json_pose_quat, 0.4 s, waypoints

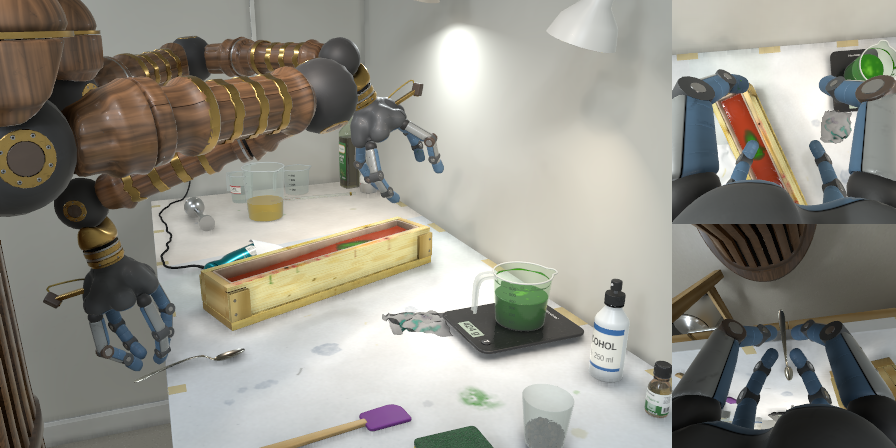R 174 107 36, 24 -3 -97, 78 60 18, 34, tips 0 -27 179, 27 1 179, -1 27 179, -27 1 179. L 735 284 259, 50 -3 -87, 56 -75 35, 133, tips 0 76 179, 76 0 179, 0 -77 179, -76 0 179. Camera 219 -895 572, 27 91 -31, 95 -30 -3
{"right": {"position": [0.174, 0.107, 0.036], "rotation": [0.115, 0.448, 0.886, 0.041], "gripper": 0.034, "thumb": [0.000, -0.027, 0.179], "index": [0.027, 0.001, 0.179], "middle": [-0.001, 0.027, 0.179], "ring": [-0.027, 0.001, 0.179]}, "left": {"position": [0.735, 0.284, 0.259], "rotation": [0.105, 0.906, 0.334, 0.236], "gripper": 0.133, "thumb": [0.000, 0.076, 0.179], "index": [0.076, 0.000, 0.179], "middle": [0.000, -0.077, 0.179], "ring": [-0.076, 0.000, 0.179]}}

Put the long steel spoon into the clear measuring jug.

{"right": {"position": [0.164, 0.107, 0.030], "rotation": [0.131, 0.409, 0.902, 0.047], "thumb": [0.000, -0.026, 0.179], "middle": [0.000, 0.027, 0.179]}, "left": {"position": [0.735, 0.284, 0.258], "index": [0.077, 0.000, 0.178], "middle": [0.000, -0.076, 0.179]}}
